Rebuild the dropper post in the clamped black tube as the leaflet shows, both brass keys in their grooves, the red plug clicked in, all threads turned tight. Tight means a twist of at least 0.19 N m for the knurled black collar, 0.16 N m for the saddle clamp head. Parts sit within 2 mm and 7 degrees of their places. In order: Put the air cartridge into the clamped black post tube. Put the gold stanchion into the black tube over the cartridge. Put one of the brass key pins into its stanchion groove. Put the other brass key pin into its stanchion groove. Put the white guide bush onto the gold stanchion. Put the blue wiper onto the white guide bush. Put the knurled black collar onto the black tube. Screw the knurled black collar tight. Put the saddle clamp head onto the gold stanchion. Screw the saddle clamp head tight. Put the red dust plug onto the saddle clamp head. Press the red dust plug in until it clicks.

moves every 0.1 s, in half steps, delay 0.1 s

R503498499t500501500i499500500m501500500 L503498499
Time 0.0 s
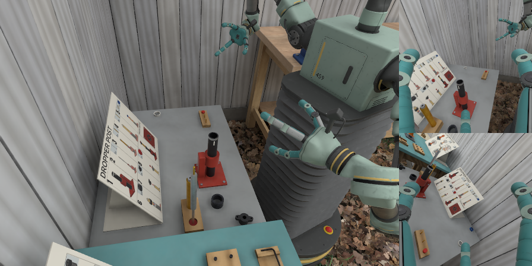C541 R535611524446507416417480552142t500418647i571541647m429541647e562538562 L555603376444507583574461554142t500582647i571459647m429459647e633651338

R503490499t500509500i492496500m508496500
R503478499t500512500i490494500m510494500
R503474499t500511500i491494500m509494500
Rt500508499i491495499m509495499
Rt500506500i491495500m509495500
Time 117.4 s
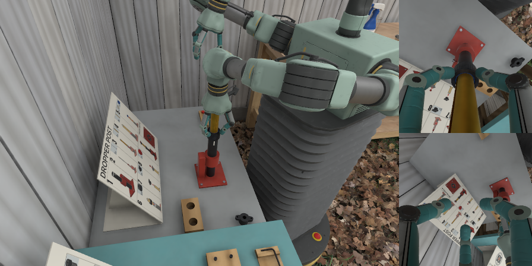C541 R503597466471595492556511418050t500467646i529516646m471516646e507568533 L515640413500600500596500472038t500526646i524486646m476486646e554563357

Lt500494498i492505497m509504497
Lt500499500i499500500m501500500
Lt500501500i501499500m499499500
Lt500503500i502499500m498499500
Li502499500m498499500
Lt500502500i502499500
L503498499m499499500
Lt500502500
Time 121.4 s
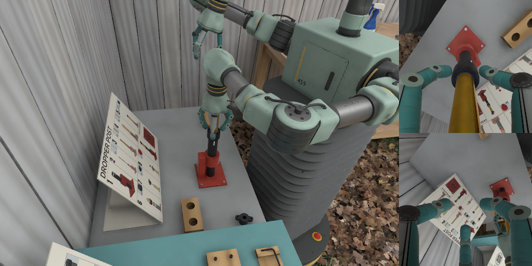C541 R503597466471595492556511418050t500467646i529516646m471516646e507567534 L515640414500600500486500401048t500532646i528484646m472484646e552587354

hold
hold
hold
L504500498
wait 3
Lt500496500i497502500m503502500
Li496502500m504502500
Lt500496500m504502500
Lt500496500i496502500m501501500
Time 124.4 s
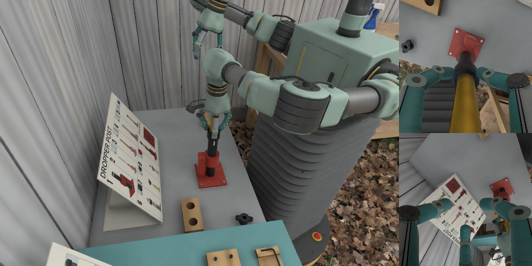C541 R503597466471595492556511418050t500467646i529516646m471516646e507568533 L515640414500600500420500560038t500527646i524486646m476487646e553574354

L504500498500648500500
L504500498500650500500
L504500498500650500500
L504500498500650500500
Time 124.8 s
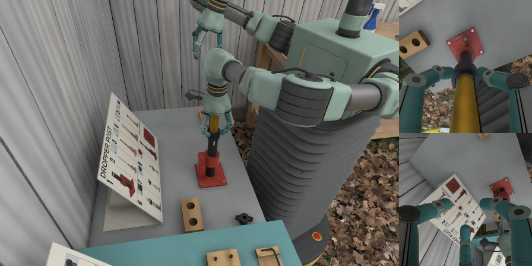C541 R503597466471595492556511418050t500467646i529516646m471516646e507568533 L515640414500600500478500597038t500527646i524486646m476487646e553570355

L504500498500648500500i486510493m517507493
L504500498501648498500e499494504
L503500499500648500500
L501500498500648500500
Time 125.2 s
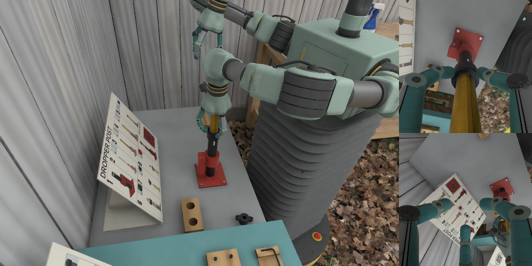C541 R503597466471595492556511418050t500467646i529516646m471516646e507568533 L515640413500600500563500578038t500527646i524487646m477486646e554567356

L501500498500650500500
L503500499500646500500
L503500499500628500500
L503500499500602500500
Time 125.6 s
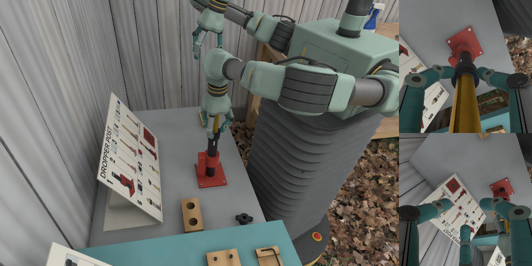C541 R504597466471595492556511418050t500467646i529516646m471516646e507568533 L515640413500600500600500509038t500527646i524487646m477486646e554565357

L503500499500566500500
Li485508493
hold
hold
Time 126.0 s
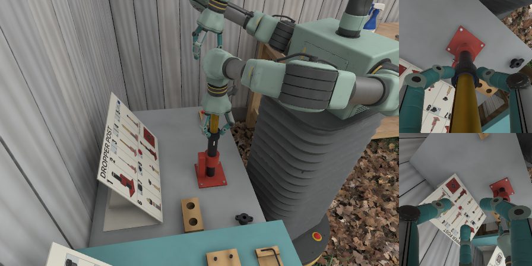C541 R503597466471595492556511418050t500467646i529516646m471516646e507568533 L515640413500600500596500473038t500527646i524487646m477486646e554563357

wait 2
Lt500494498i492504497m508504497
Lt500499500i499500500m501500500
Lt500502500i501499500m499499500
Lt500503500i502499500m498499500
Li502499500m498499500
hold
Lt500501500
Lt500501500m499499500
L503500499500488500500t500501500i501499500m499499500
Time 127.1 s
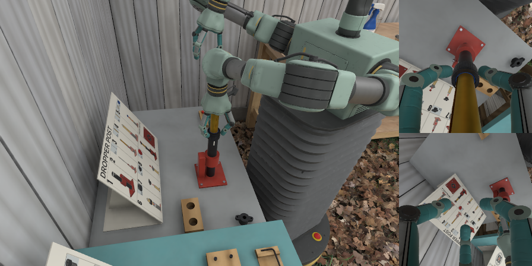C541 R503597466471595492556511418050t500467646i529516646m471516646e507568533 L515640413500600500596500472046t500531646i527485646m474484647e554563357

L503500499500466500500t500501500
L503500499500432500500m499500500
L503500499500398500500
L503500499500372500500
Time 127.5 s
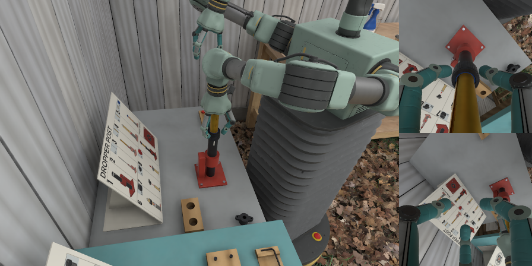C541 R503597466471595492556511418050t500467646i529516646m471516646e507568533 L515640413500600500600500492048t500532646i528484646m472484647e554563357

L504500498500358500500
L503500499500354500500e497522493
L503500499500352500500
L504500501500350500500
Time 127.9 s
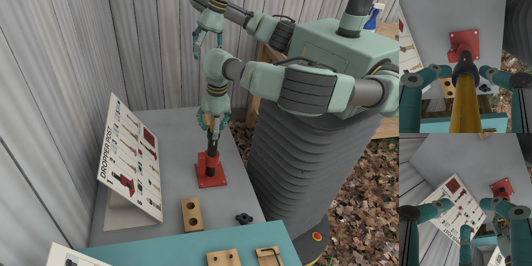C541 R503597466471595492556511418050t500467646i529516646m471516646e507568533 L515640413500600500579500562048t500532646i528484646m472484647e554565357

L504500501500350500500
L504500498499350502500
L503500499499350502500e495528497
L504500498500350500500
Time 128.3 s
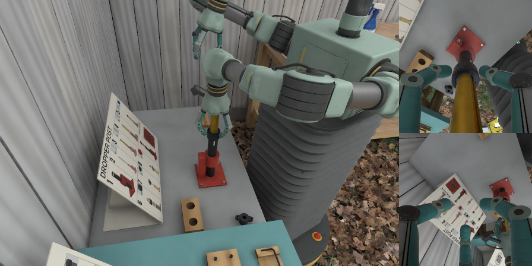C541 R503597466471595492556511418050t500467646i529516646m471516646e507568533 L515640413500600500509500600048t500532646i528484646m472484647e553568356

L503500499500350500500
L504500498500352500500
L503500499500352500500
L504500501500352500500
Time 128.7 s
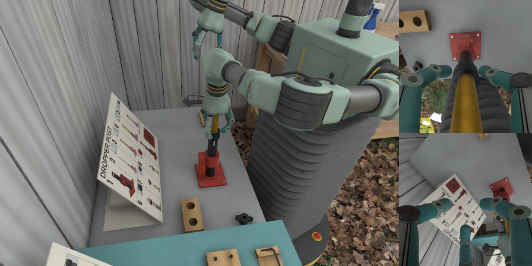C541 R503597466471595492556511418050t500467646i529516646m471516646e507568533 L515640413500600500435500576048t500532646i528484646m472484647e553572355

L503500499500350500500e496538495
L503500499500350500500
L504500498500350500500
L503500499500350500500
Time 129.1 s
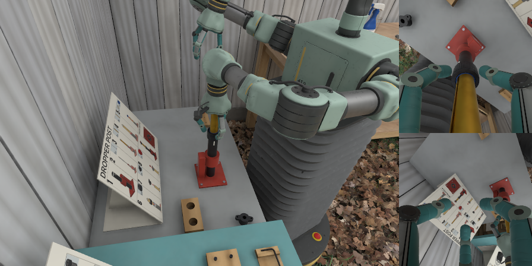C541 R503597466471595492556511418050t500467646i529516646m471516646e507568533 L515640413500600500400500505048t500532646i528484646m472484647e553576354

L503498499500350500500
L503498499500350500500
L503498499498350499500
L504500501498362499500e496538507
